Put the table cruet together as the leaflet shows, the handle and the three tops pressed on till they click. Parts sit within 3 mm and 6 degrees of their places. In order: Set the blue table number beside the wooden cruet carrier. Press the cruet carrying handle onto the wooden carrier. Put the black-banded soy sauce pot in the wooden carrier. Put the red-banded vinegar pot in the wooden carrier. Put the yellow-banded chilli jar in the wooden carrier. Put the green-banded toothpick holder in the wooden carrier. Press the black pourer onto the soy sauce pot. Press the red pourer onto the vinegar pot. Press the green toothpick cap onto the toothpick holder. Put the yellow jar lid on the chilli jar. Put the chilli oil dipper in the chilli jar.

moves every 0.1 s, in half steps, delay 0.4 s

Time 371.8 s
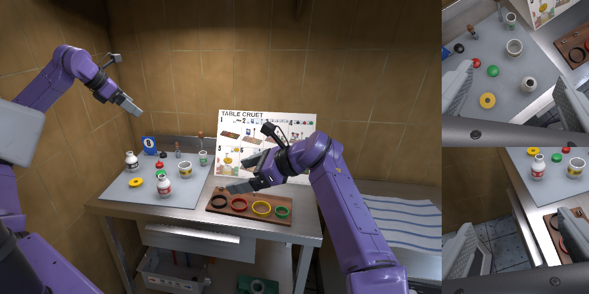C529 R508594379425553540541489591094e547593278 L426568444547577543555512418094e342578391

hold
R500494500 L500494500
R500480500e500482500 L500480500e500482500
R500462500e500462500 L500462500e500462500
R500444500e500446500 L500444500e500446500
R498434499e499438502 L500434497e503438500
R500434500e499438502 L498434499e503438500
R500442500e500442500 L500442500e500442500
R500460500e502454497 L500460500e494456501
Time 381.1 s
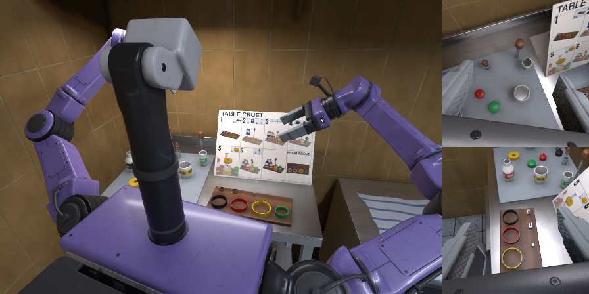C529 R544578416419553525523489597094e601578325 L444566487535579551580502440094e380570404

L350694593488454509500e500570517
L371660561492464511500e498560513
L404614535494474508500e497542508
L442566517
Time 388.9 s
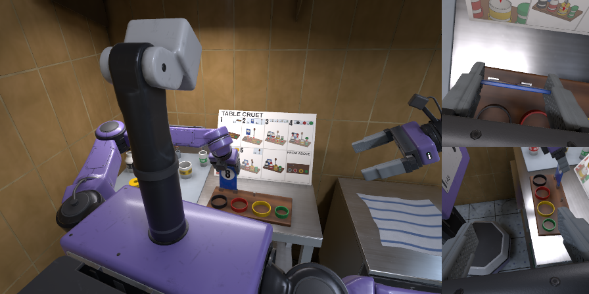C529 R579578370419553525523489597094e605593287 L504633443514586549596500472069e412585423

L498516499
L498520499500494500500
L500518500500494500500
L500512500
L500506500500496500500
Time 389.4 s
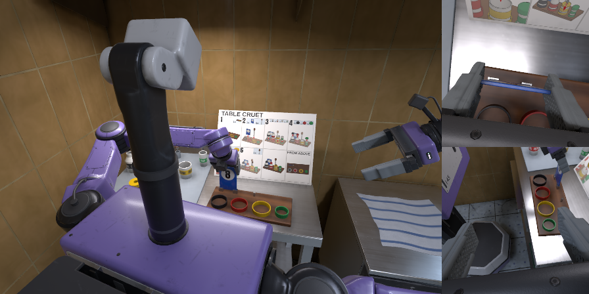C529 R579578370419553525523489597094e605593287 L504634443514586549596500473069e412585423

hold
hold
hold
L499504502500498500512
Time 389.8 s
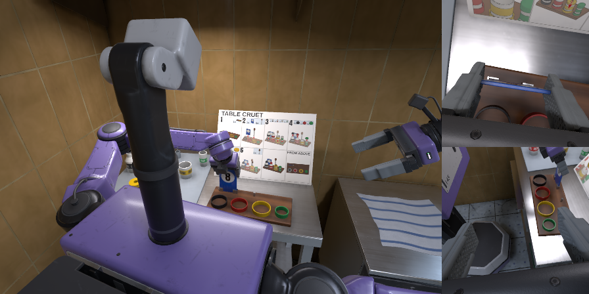C529 R579578370419553525523489597094e605593287 L504636443513586549597500475069e413586423

hold
hold
hold
L500496500
L498482499
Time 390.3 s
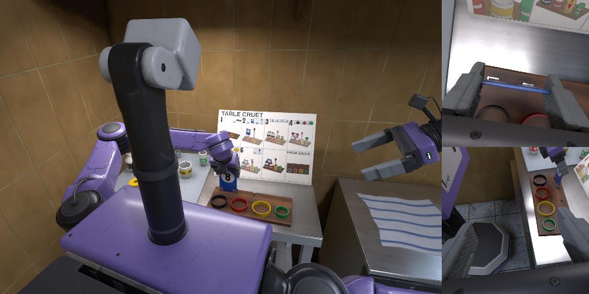C529 R579578370419553525523489597094e605593287 L504637443513586549597500475081e413586423

L497462500
L489432512497500500500
L474410528494502501500
L449414554493504502500
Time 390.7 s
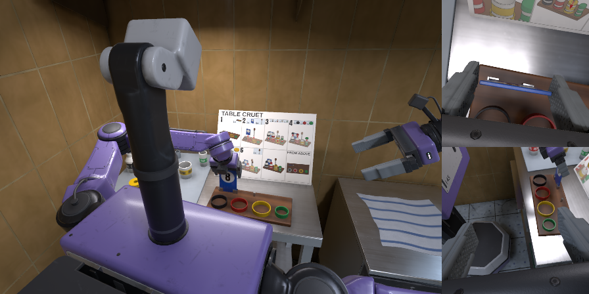C529 R579578370419553525523489597094e605593287 L504636443513586550597500475081e413586423

L425436579493504502469
L411460598493504502500
L404476608493504502500e431514485
L405482613493504502500e444518488
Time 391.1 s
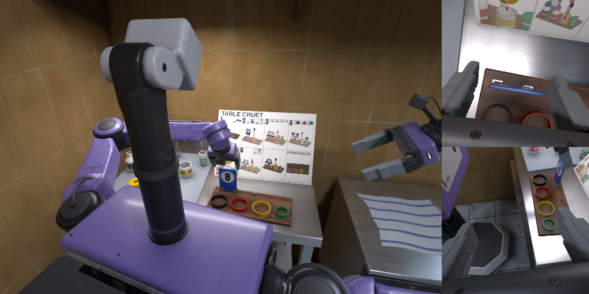C529 R579578370419553525523489597094e605593287 L500625447513587548597500475081e409581421

L409484617493504502500
L419484624493502502500
L431486631493502502500
L449486637493504502500
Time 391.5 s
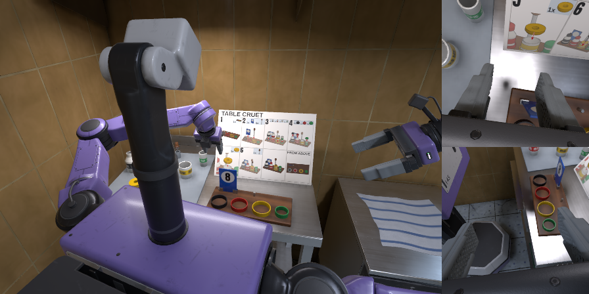C529 R579578370419553525523489597094e605593287 L488619461513589544596500472050e401581419

L464486641493504502500
L482486634
L494488621496502502500
L502492594
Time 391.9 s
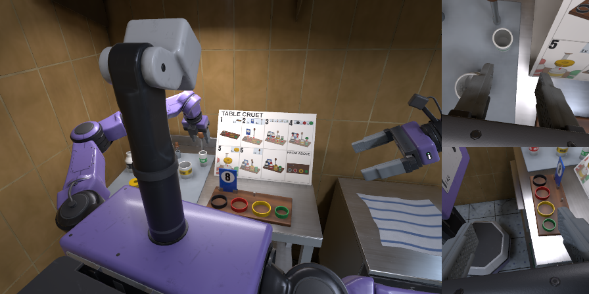C529 R579578370419553525523489597094e605593287 L475617480512591540596500471050e396583418

L503494565
L505496536
hold
hold
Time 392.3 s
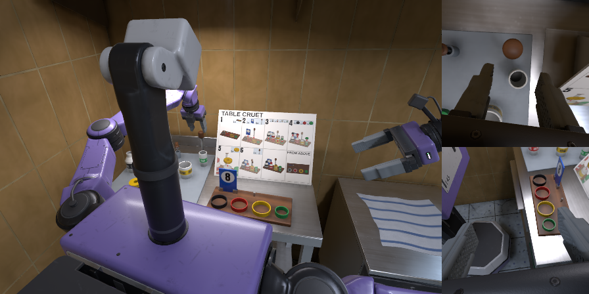C529 R579578370419553525523489597094e605593287 L472615503512593536595500469050e411582422

hold
L500500500500502500500
hold
L500500500
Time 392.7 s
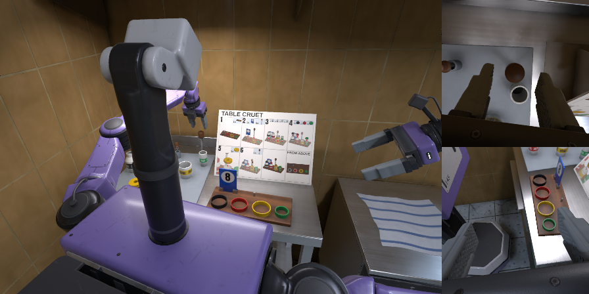C529 R579578370419553525523489597094e605593287 L473614508512592536595500469050e417582422

L500500500500500500500
L502502501
L502510504
L504524511
L505542514
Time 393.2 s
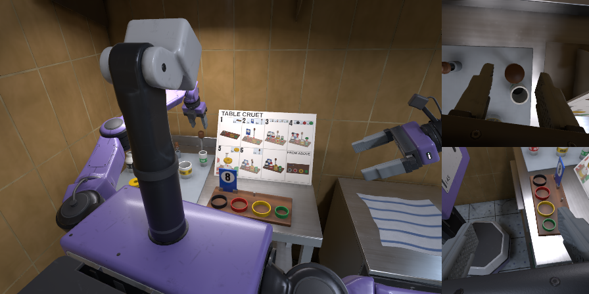C529 R579578370419553525523489597094e605593287 L473614508512592536595500468050e417582422

L506556515
L503556512
L502550507
L500534503
L500524500
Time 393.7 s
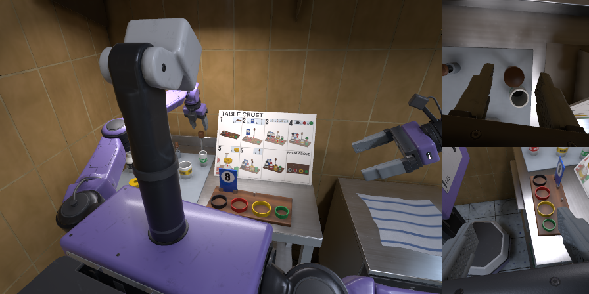C529 R579578370419553525523489597094e605593287 L473619509512593536595500468050e418584423

L500512500
hold
hold
L500500500500500500460
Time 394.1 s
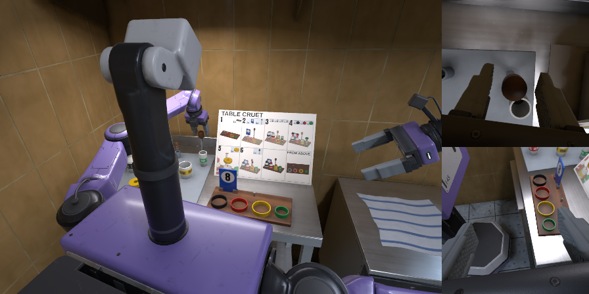C529 R579578370419553525523489597094e605593287 L474626510512593536595500468050e418587424

L500500500500500500460
L500500500500500500467
hold
hold
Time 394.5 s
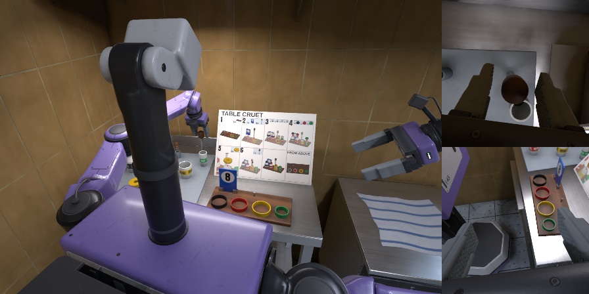C529 R579578370419553525523489597094e605593287 L474627510512592536595500468048e418588424

hold
L500486500
L500468500
L500442500500502500500
L500420497500504500500
L502394494500510500500
L505378486500514500500
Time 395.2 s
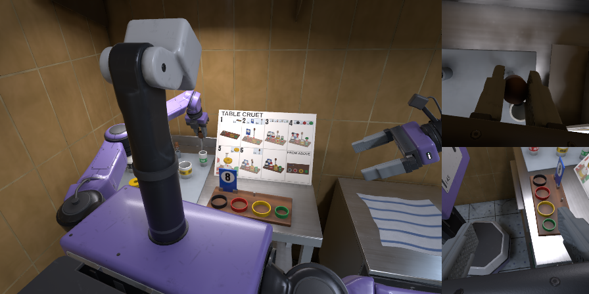C529 R579578370419553525523489597094e605593287 L474627510512592536595500468026e418587423

L514382458500518500500
L527398425500520500500
L536430392500520500500
L539458372500520500500
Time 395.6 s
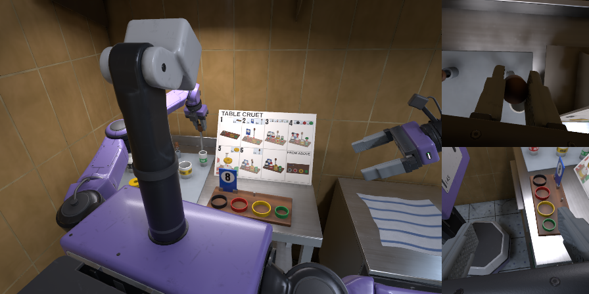C529 R579578370419553525523489597094e605593287 L474614510513593536594500465026e422580422

L545478361498518499500e426492489
L550486357498518499500e442498491
L559490359497518500500
L566490362499518502500
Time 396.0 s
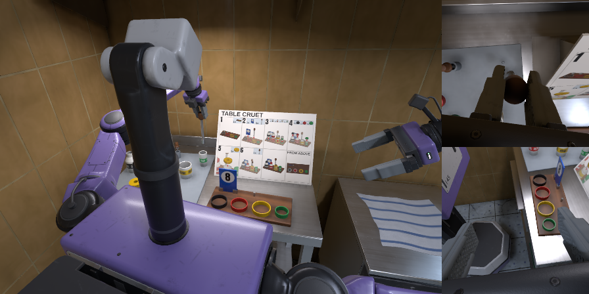C529 R579578370419553525523490597094e605593287 L478599501516592535590500457026e418574420

L579490369499520502500
L587488375498520499500
L598488383498520499500
L606488389498518499500
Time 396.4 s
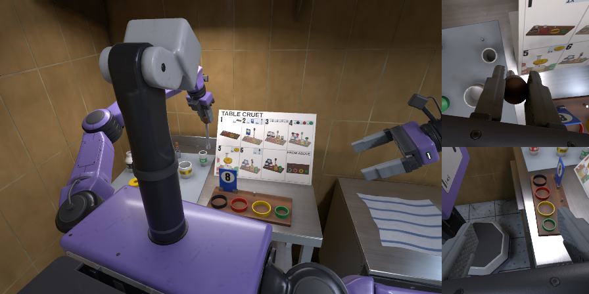C529 R579578370419553525523490597094e605593287 L485596479520592533585500448026e408573418

L613490397500518500500
L618490403500518500500
L619500409500520500500
L614516415500520500500
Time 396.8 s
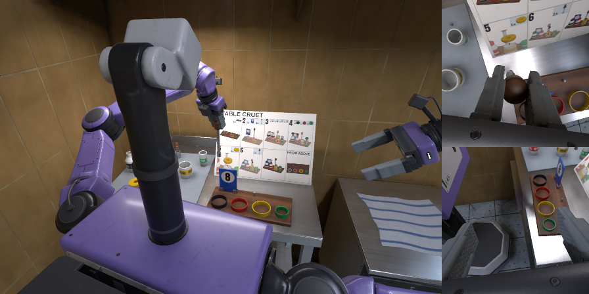C529 R579578370419553525523489597094e605593287 L500594457523592530579500438026e413570418

L589556432498520499500
L560594453500520497500
L532616474500518497500
L513616490500516497500e494568528
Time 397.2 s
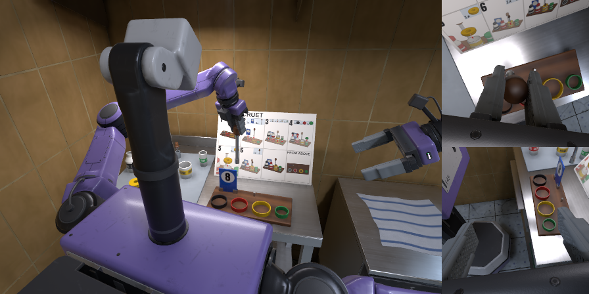C529 R579578370419553525523489597094e605593287 L519593442526593528572501431026e427567416

L504592495500512500500
L500566497500508500500
L500536497500506500500
hold
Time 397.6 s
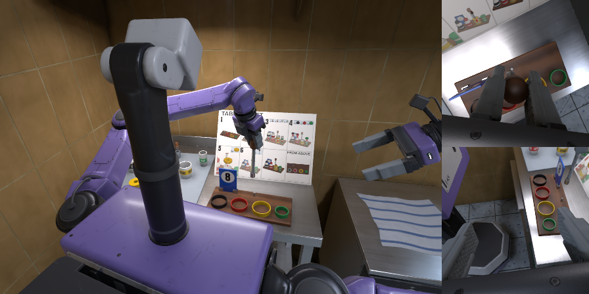C529 R579578370419553525523489597094e605593287 L529607435529592525565500424026e431575419

hold
hold
hold
L500500500
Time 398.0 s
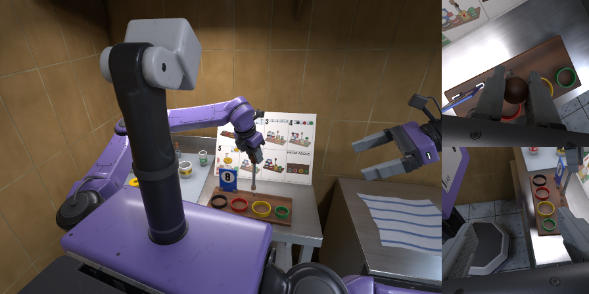C529 R579578370419553525523489597094e605593287 L529617434530592523561500421026e429580421

hold
L505504504
L510510507
L508514509
L506514505
L502514501
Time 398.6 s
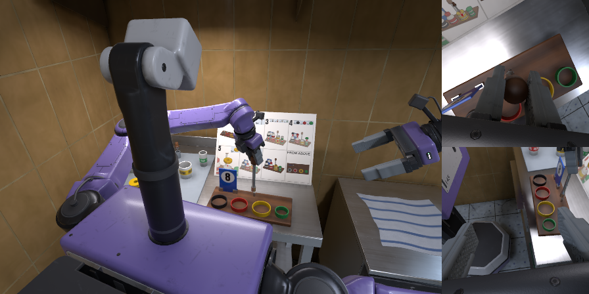C529 R579578370419553525523489597094e605593287 L529617434531592523560500420026e429580421

L500514500
L498514499
L498516499
L500518500
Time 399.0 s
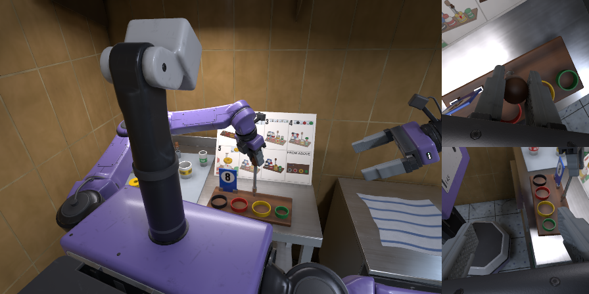C529 R579578370419553525523489597094e605593287 L531620435530592523560500420026e431581422

L500520500
L500520500
L500518500
hold
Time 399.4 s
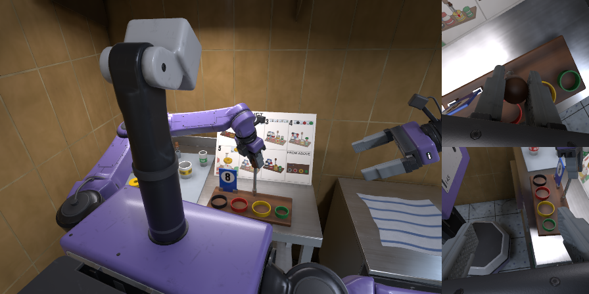C529 R579578370419553525523489597094e605593287 L530622435531592523560500420026e430582422

hold
hold
L500508500
L500512500
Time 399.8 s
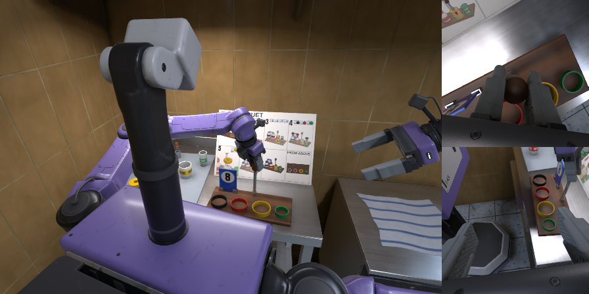C529 R579578370419553525523489597094e605593287 L531625435531592523560500420026e430584422

L502516501
L500520503
L502524504
L502528504
hold
